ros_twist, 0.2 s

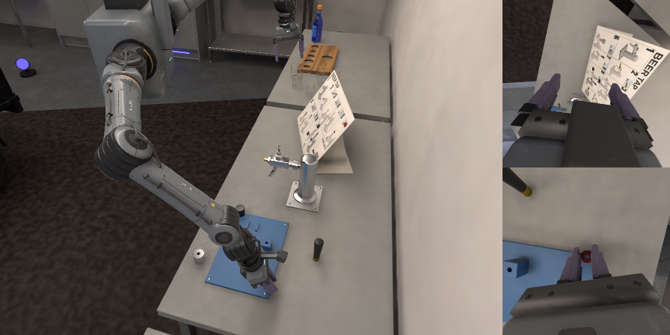R 454 -611 33, 42 2 -91, 5 -100 0, 22. L 544 265 353, 12 -11 -99, 99 4 11, 94. Base. Camera 415 -1165 942, -2 76 -64, 100 2 -1

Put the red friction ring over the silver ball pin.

right_twist: {linear: {x: 0.008, y: 0.090, z: 0.160}, angular: {x: 0.00, y: -0.01, z: 0.04}}
right_gripper: {position: 0.000}
left_twist: {linear: {x: 0.000, y: 0.000, z: 0.000}, angular: {x: 0.00, y: 0.00, z: 0.00}}
left_gripper: {position: 0.094}
cmd_vel: {linear: {x: 0.000, y: 0.000}, angular: {z: 0.00}}
